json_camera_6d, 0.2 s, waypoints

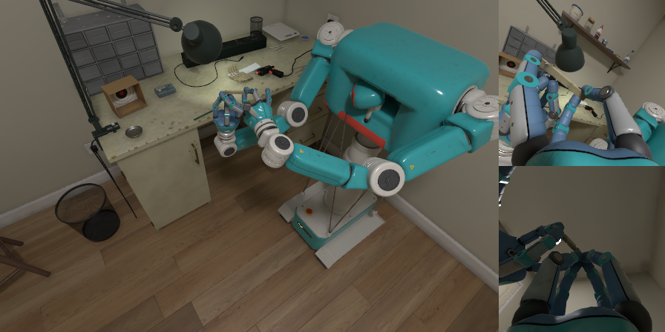R -65 -202 782, 10 -59 -80, -99 -1 -11, 4, tips 0 -9 123, 7 0 121, 0 9 123, -9 0 122. L -10 -214 774, -39 -82 42, 28 -54 -80, 4, tips 0 8 123, 75 0 122, 0 -10 122, -76 0 122. Camera 1540, 1 -64 -77
{"right": {"position": [-0.065, -0.202, 0.782], "rotation": [-0.061, -0.810, 0.583, -0.994, -0.006, -0.113], "gripper": 0.004, "thumb": [0.000, -0.009, 0.123], "index": [0.007, 0.000, 0.121], "middle": [0.000, 0.009, 0.123], "ring": [-0.009, 0.000, 0.122]}, "left": {"position": [-0.010, -0.214, 0.774], "rotation": [-0.878, 0.192, -0.438, 0.280, -0.536, -0.796], "gripper": 0.004, "thumb": [0.000, 0.008, 0.123], "index": [0.075, 0.000, 0.122], "middle": [0.000, -0.010, 0.122], "ring": [-0.076, 0.000, 0.122]}}

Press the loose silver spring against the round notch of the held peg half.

{"right": {"position": [-0.064, -0.204, 0.780], "rotation": [-0.060, -0.810, 0.583, -0.994, -0.007, -0.112], "gripper": 0.000, "thumb": [0.000, -0.007, 0.122], "index": [0.006, 0.000, 0.121], "middle": [0.000, 0.004, 0.121], "ring": [-0.005, 0.000, 0.120]}, "left": {"position": [-0.010, -0.214, 0.774], "rotation": [-0.878, 0.191, -0.439, 0.282, -0.536, -0.796], "gripper": 0.000, "thumb": [0.000, -0.010, 0.111], "index": [0.075, 0.000, 0.122], "middle": [0.000, 0.014, 0.107], "ring": [-0.075, 0.000, 0.122]}}
